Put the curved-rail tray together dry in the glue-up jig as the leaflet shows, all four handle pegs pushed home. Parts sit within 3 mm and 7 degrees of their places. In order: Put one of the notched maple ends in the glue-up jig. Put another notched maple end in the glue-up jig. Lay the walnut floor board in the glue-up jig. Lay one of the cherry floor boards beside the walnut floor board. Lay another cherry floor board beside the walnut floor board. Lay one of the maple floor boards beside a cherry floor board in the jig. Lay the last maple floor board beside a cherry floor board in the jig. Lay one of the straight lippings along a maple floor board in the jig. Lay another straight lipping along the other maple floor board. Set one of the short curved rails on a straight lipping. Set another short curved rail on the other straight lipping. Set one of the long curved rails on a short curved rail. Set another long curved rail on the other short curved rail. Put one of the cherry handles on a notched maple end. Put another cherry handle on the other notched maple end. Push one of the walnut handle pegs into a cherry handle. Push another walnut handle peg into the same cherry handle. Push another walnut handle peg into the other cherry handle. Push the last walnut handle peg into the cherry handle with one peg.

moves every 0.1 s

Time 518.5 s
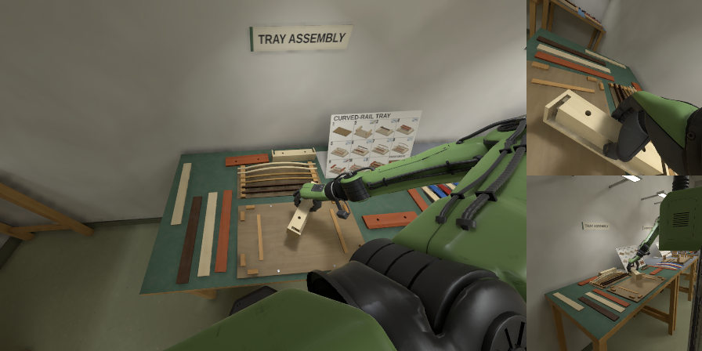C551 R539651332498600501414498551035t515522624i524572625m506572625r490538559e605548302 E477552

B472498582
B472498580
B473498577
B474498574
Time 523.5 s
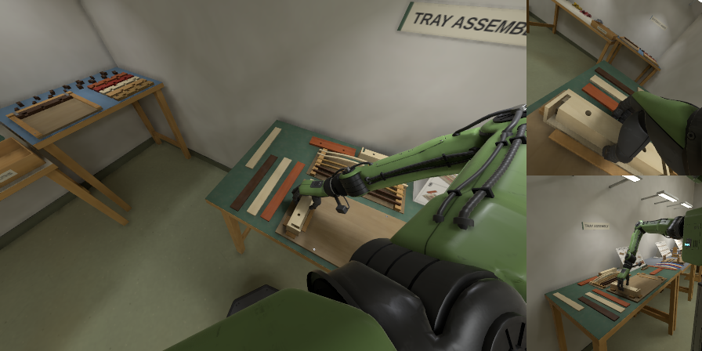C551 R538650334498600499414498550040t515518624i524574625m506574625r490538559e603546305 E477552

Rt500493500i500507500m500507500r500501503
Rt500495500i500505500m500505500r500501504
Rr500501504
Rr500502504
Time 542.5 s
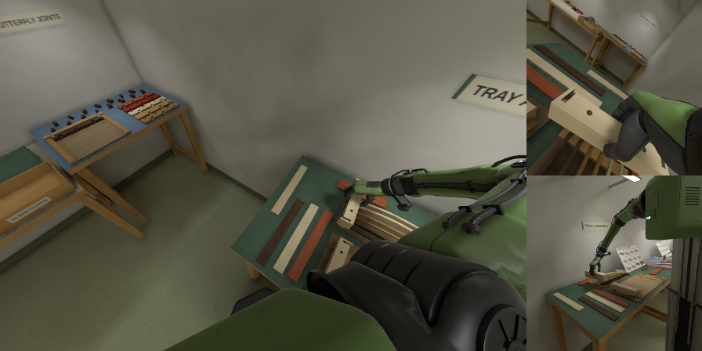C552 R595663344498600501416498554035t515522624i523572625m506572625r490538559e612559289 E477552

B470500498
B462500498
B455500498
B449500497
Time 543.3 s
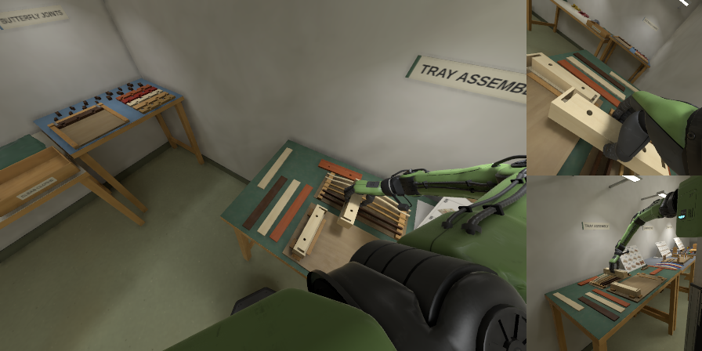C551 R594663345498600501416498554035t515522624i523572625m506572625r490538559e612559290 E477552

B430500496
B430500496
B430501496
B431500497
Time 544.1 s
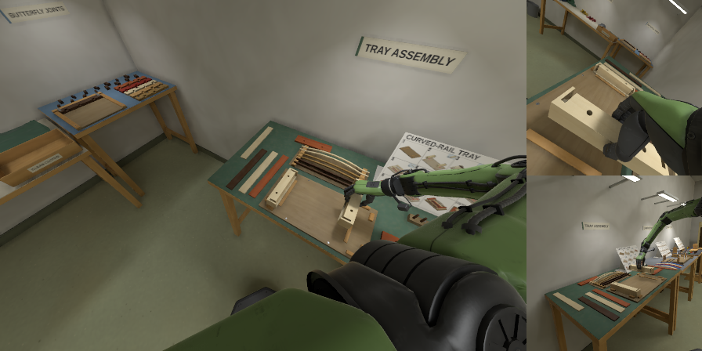C551 R594663345498600501416498554035t515521624i523571625m506572625r490538559e612559291 E477552

B455500497
B462500498
B470500499
B479500499
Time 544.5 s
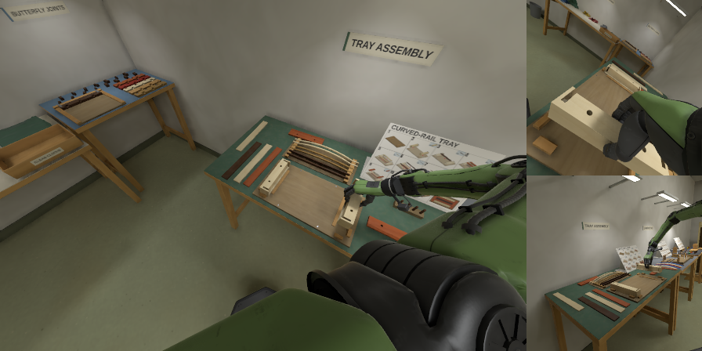C551 R594663345498600501416498554035t515521624i523571625m506572625r490538559e611559291 E477552

B488500499
hold
hold
hold
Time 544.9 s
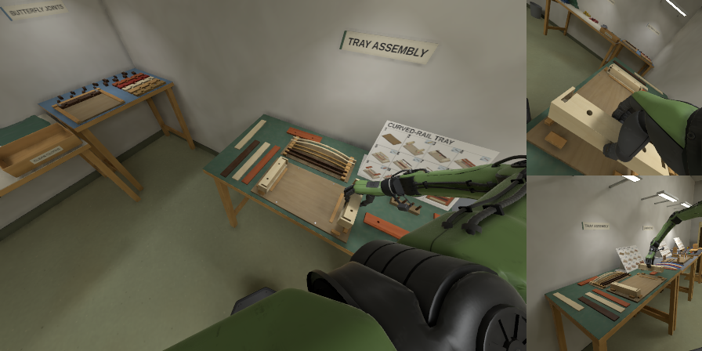C551 R594663345498600501416498554035t515521624i523571625m506572625r490538559e612559290 E477552

hold
hold
R498497500
R497497503
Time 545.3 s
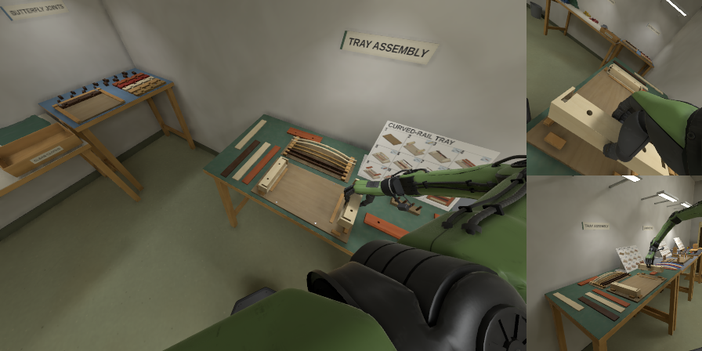C551 R594663345498600501416498554035t515521624i523571625m506572625r490538559e612559291 E477552

R497497504499500499500
R497498502
R498499501
hold
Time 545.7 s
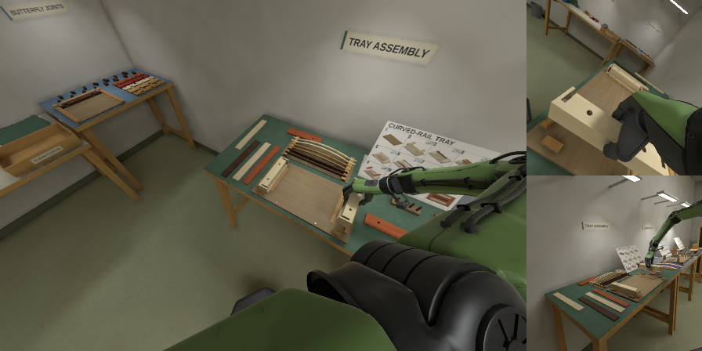C551 R593663346499600500416499554035t515521624i523571625m506572625r490538559e611558291 E477552

hold
hold
R500500500
R500505500e500506500
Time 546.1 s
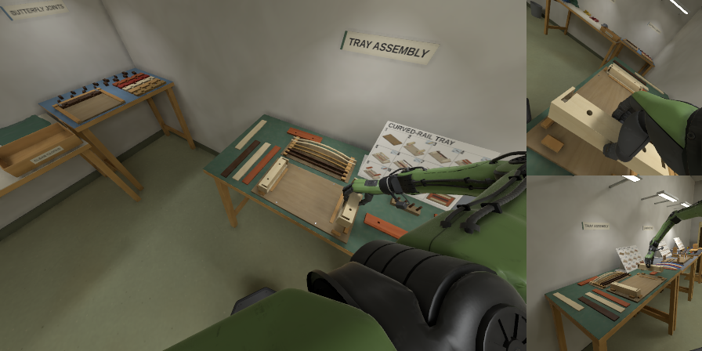C551 R593663346499600500416499554035t515521624i523571625m506572625r490538559e611558291 E477551

R500513500e500514501
R500520500e500520500
R500523501e500522500
R499523501e500522500
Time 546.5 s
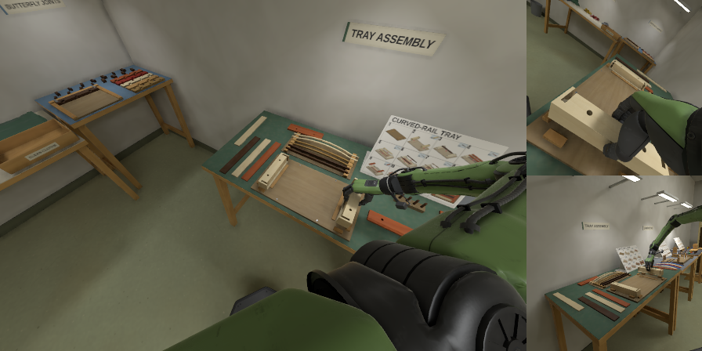C551 R593663346499600500416499554035t515521624i523571625m506572625r490538559e611557291 E477552

R499518501e500520501
R499510501e500512501
R500502500
hold
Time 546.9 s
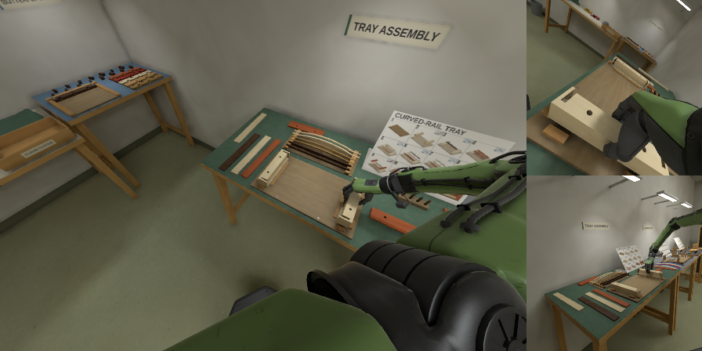C551 R593662346499600500416499554035t515521624i523571625m506572625r490538559e611558292 E477552

hold
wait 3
R500500499
R500500499501500500500
R500500499
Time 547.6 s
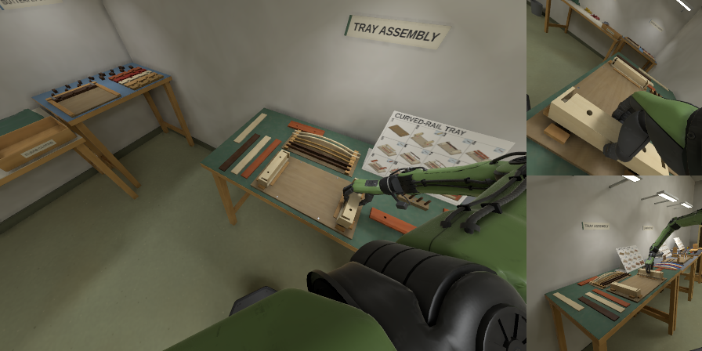C551 R594663346499600500416499553035t515521624i523571625m506572625r490538559e611558291 E477552

hold
hold
hold
R499503500e500504501
R500509500e500510501
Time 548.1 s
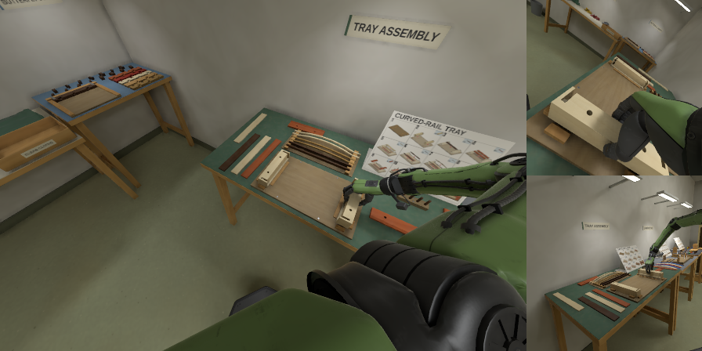C551 R594663345499600501415499553035t515521624i523571625m506572625r490538559e612558291 E477551

R500512500e500512501
R500508500e500509501
hold
hold
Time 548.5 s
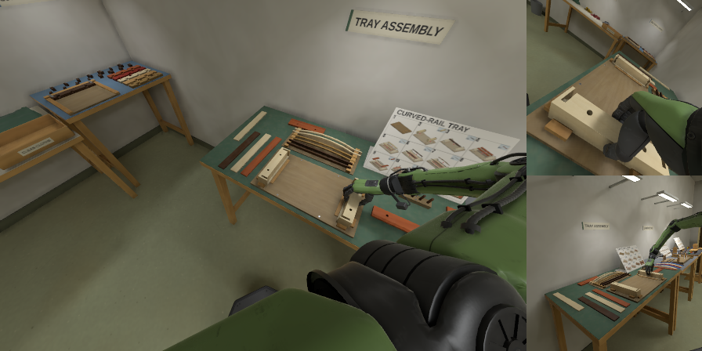C551 R594663346499600501415499553035t515521624i523571625m506572625r490538559e612558291 E477552

hold
R500501500t502521495i499489498m500489497
Rt500506499i500497499m500497499
Rt500499500i500501500m500501500
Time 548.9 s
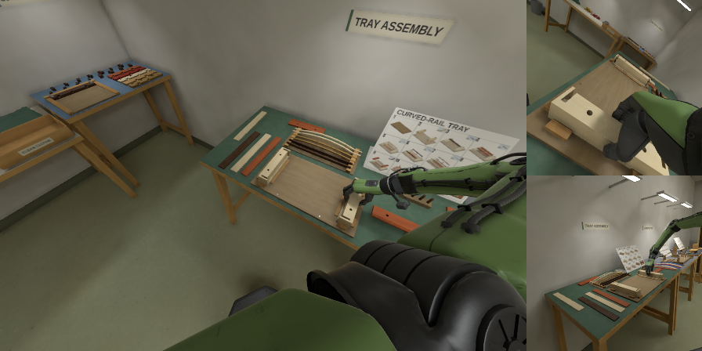C551 R594662346499600501416499553037t514520624i523572625m506572625r490538559e612558291 E477552

Rt500498500i500502500m500502500
Rt500497500i500503500m500503500
Rt500496500i500504500m500504500
Rt500494500i500507500m500507500r500501503
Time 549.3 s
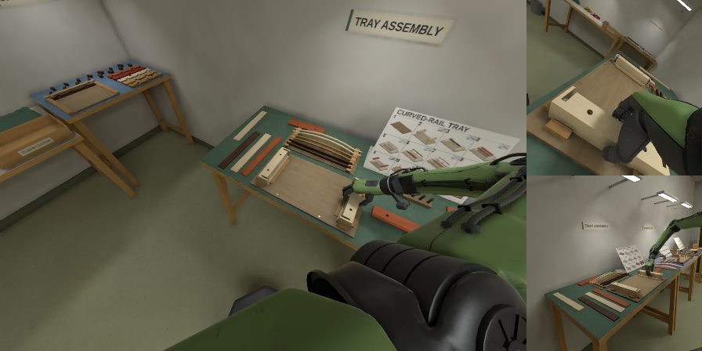C551 R594663346499600501416499553045t514516624i523576625m506577625r490538559e612558291 E477552

Ri500505500m500505500r500501504
Rr500501504
Rt501500500r500502504
hold
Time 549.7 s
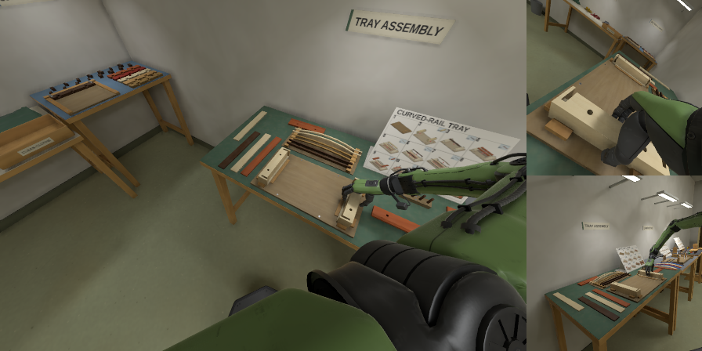C551 R594663346499600501416499553052t515513624i523580625m506581625r490540565e612558291 E477552

hold
R499499500
R499494500e500493500
R500485500e500485500
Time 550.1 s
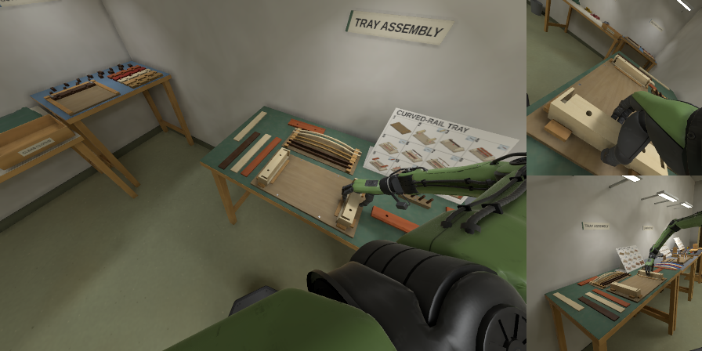C551 R594663346499600501416499553052t515513624i523580625m506581625r490540566e611559291 E477552

R500478499e500479501
R499475499e500477501
R499478499e500478500
R500484499e500483500
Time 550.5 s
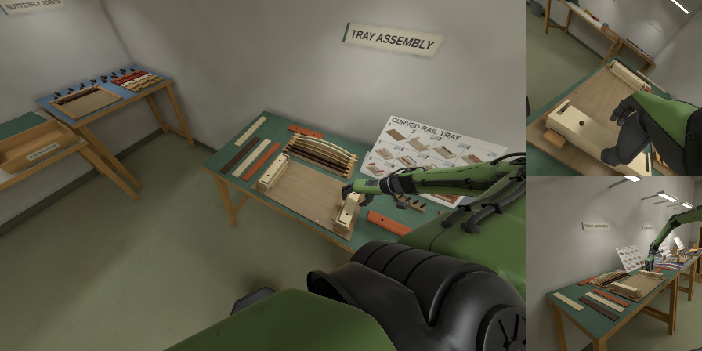C551 R594663346499600501415499553052t515513624i523580625m506581625r490540566e612559291 E477551

R500493499e500492500
hold
hold
hold
hold
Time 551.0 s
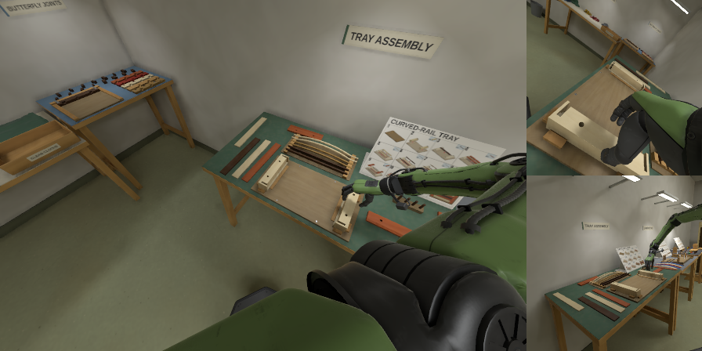C551 R594663345499600501415499553052t515513624i523580625m506581625r490540566e612558291 E477552

R500499500
Rt500497501i500504501m500495498
Rt500489501i497512501m499482489
Rt500481500i495519500m499469471
Rt500480498i494517498m500471459
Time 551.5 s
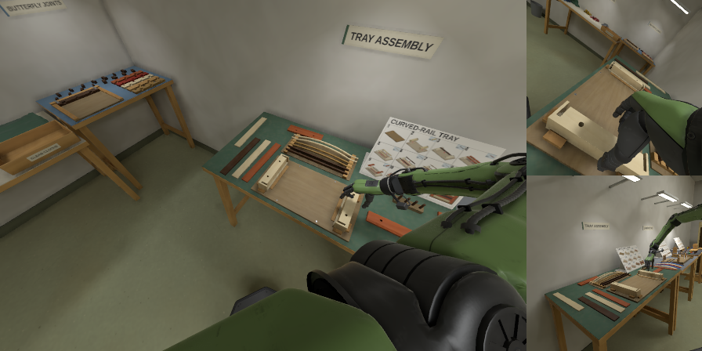C551 R594663346499600501415499553060t515502625i521594627m505559611r490540566e612558291 E477552

Rt500486498i494512497m501486466
Rm501495481
Rm501499492
hold
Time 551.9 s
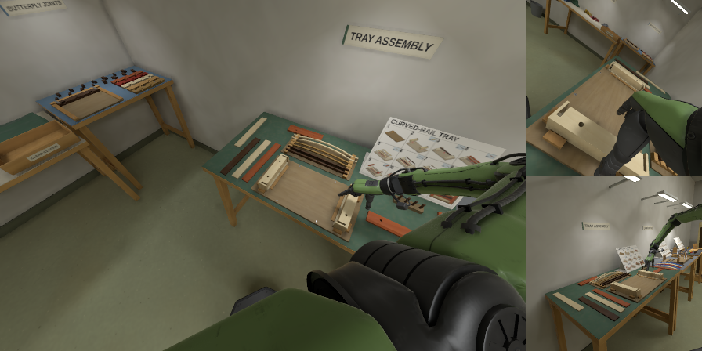C551 R594663346499600501415498553071t515488623i515605624m506544575r490540566e612558291 E477552

Ri500501500
hold
hold
B502500500
B507500503
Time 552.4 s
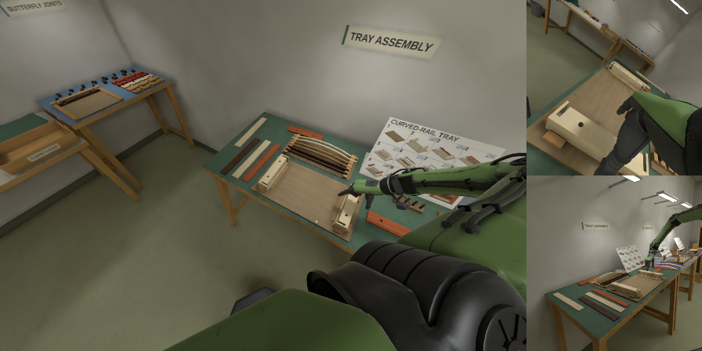C551 R594663346499600501415498553071t515488623i515605624m507544574r490540566e612558291 E477552

B516500507
B525500512
B534501516
B542501520
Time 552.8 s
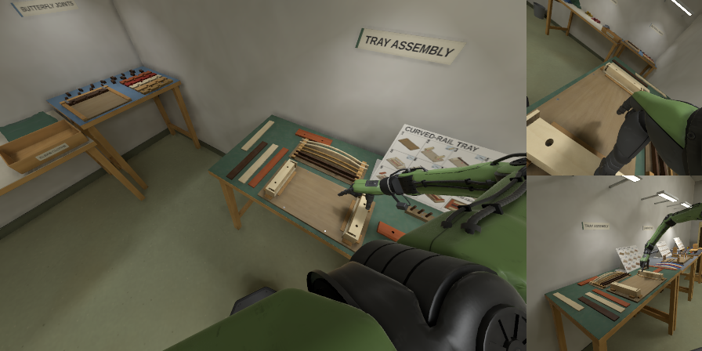C551 R593663346499600501416498553071t515488623i515605624m507544574r490540566e611558292 E477552

B549501521
R498500501 B555501523
B560501527
B565502529
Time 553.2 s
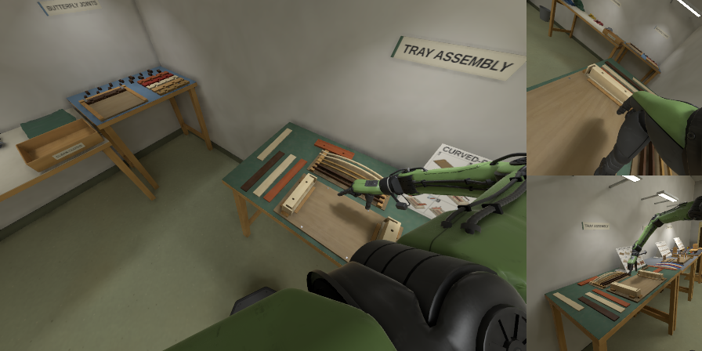C551 R593663346499600501416498553071t515488623i515605624m507544574r490540566e613558287 E477552

B568502531
B570502531
B570502531
B569502531
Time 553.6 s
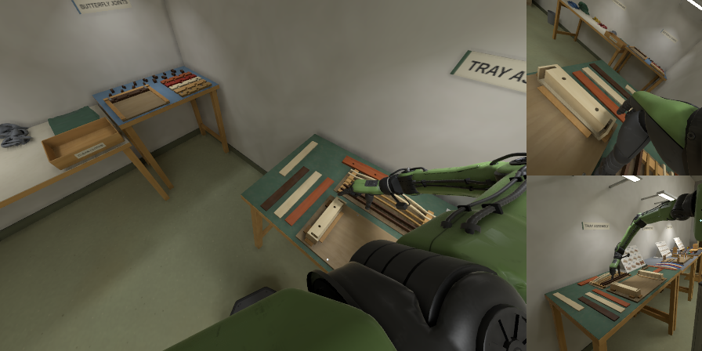C551 R593663346499600501415499553071t515488623i515605624m507544574r490540566e614558286 E477552

B568502529
B565502528
B561502527
B556502524
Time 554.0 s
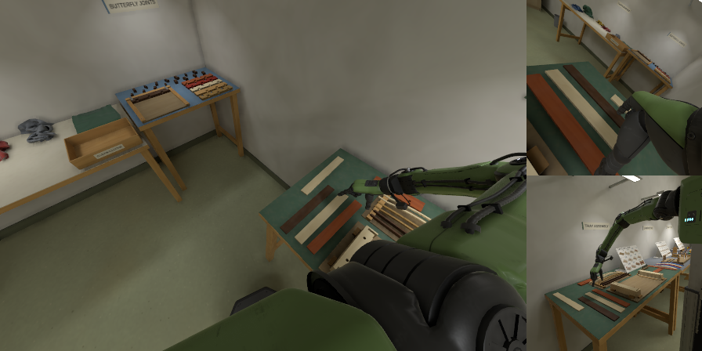C551 R593663345499600501415499553071t515488623i515605624m507544574r490540566e612558291 E477552

B550501521
B543501517
R501499498 B535501515
B526501512
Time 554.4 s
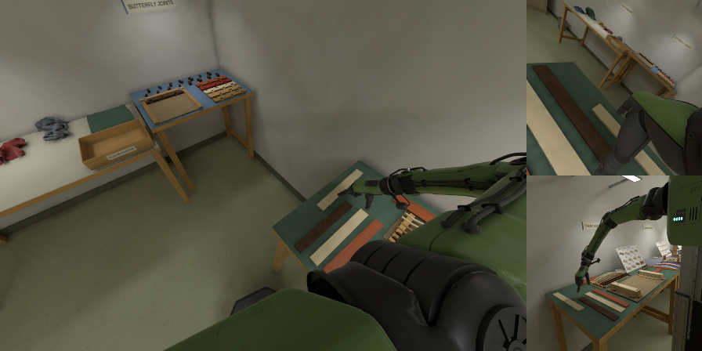C551 R594663345499600501415499553071t515488623i515605624m507544574r490540566e612558291 E477552

R501499498 B517500507
B509500503
hold
hold
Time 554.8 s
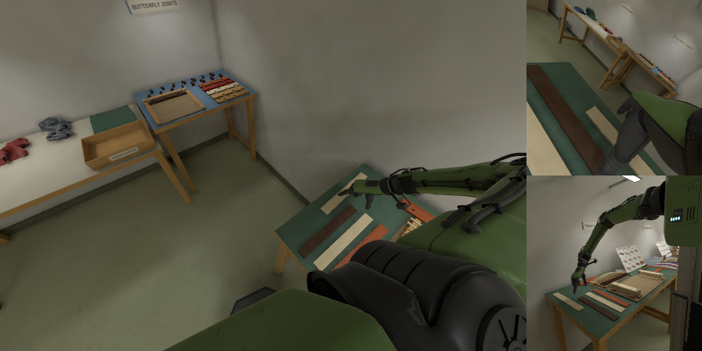C551 R594663346499600501415499553071t515488623i515605624m507544574r490540566e612558291 E477552

hold
hold
B500500500
hold
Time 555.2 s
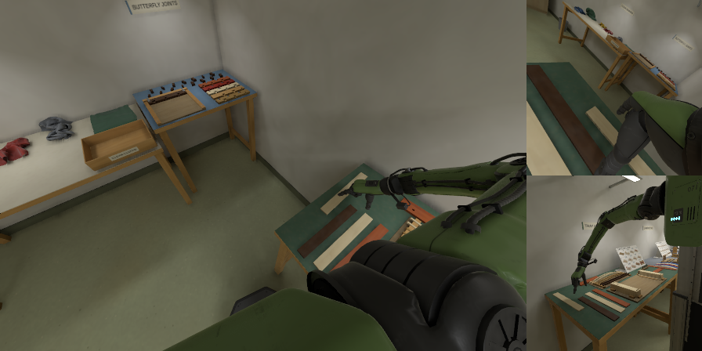C551 R594663345499600501415499553071t515488623i515605624m507544574r490540566e612558291 E477552

hold
hold
hold
hold
hold
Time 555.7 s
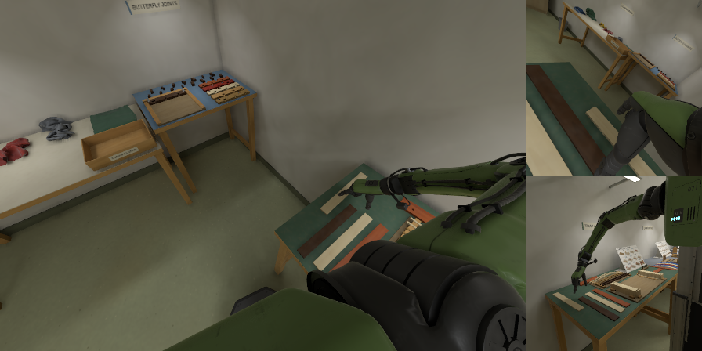C551 R594663346499600501415499553071t515488623i515605624m507544574r490540566e612558291 E477552

hold
hold
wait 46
R499501499t500502501i500497501
R492508493500503500500t500514502i500486502
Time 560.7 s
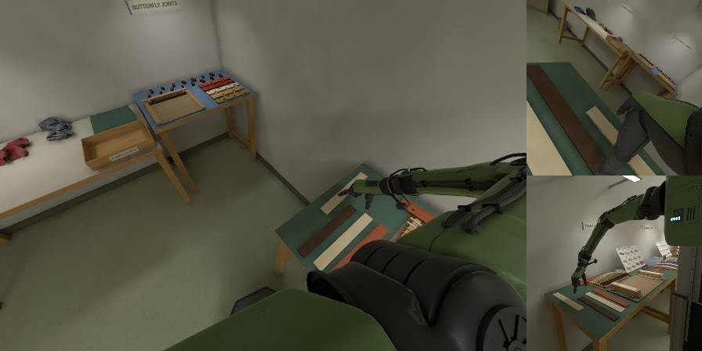C551 R593663345499600501416499554069t515489623i515603624m507544574r490540566e612558291 E477552

R484515486500507500500t500515500i500484499
R477519481500510500500t500512500i500487495
R474519478500511500500i500489485
R472517476499511499500i501491484
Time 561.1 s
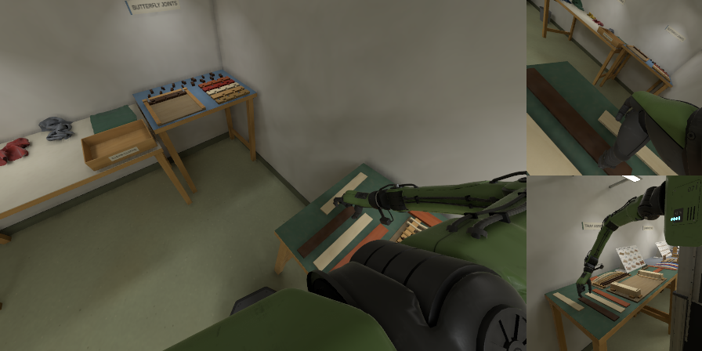C551 R583671337499600501425499566042t515505625i515581614m507544574r490540566e614563285 E477552

R471514476499512499500t500499497i500497492
R470511476500512500500t501505493i501499496
R472507476500511500500t501511485i500499499
R479504482500508500500t501511491i500497499
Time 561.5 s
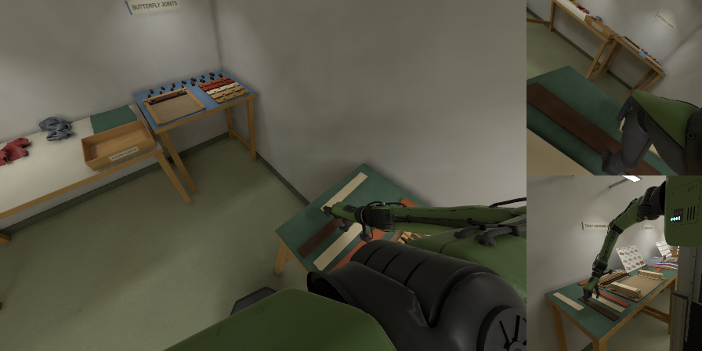C551 R571676326500600500437500578032t516513614i516578608m507544574r490540566e616569276 E477552

R487501489500506500500t500509502i501491498m500500498r500500498
R494500495t499497502i500501500m499500500r500500501
R498500498t500499493i500503500r500500501
Rt500498491m500500501
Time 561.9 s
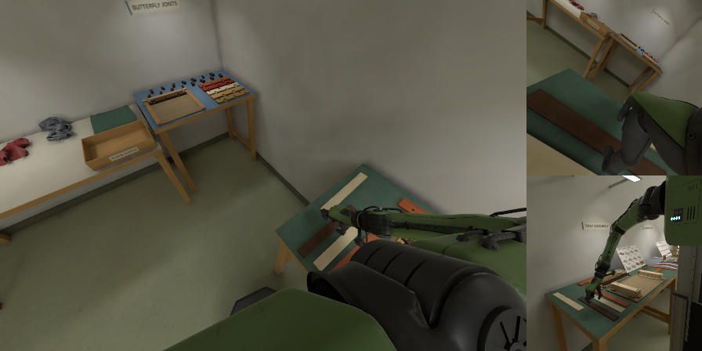C551 R569676324500600500440500580030t516516611i516578608m506544574r490540566e617571272 E477552

hold
Rt500500498
Rt500500499
hold
R501501500
hold
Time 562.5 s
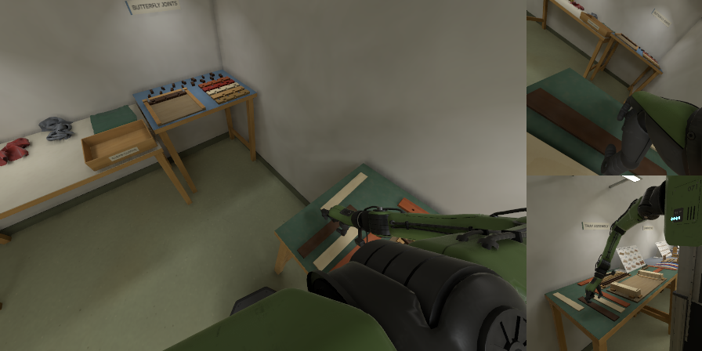C551 R569676324500600500440500580030t516515607i516578607m506544574r490540566e617571272 E477552

hold
R499500500
hold
R499502500e500502502
R499509500e500508502
R500517500e500517501
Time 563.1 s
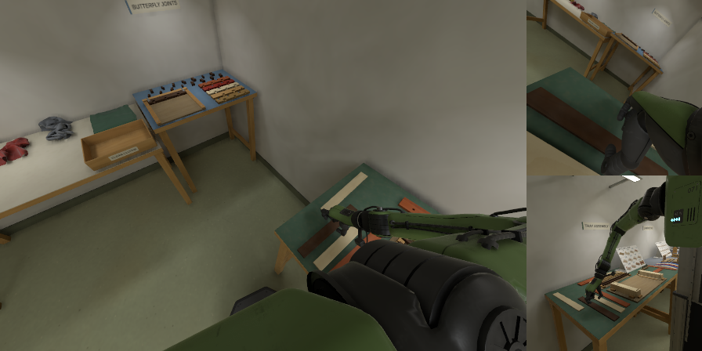C551 R569676324500600500440500580030t516515607i516578607m506544574r490540566e617572272 E477551

R500523501e500522498
R500523501e500523499
R499519500e500519502
R499511500e500511502
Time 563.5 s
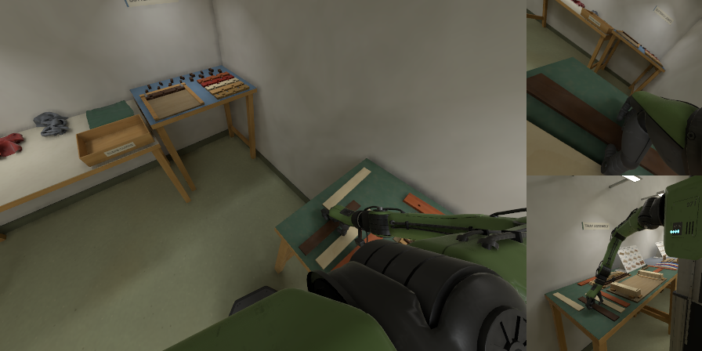C551 R569676324500600500440500580030t516515607i516578607m506544574r490540566e616571272 E477552

Re500503501
hold
hold
hold
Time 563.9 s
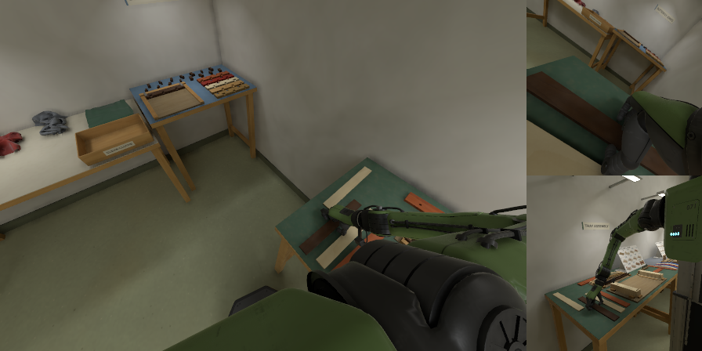C551 R569676324500600500440501580031t516515607i516578607m506544574r490540566e617571273 E477552

Rt500503499i500496500
Rt500505499i500495500
Ri500495500
Rt501505500i501495500
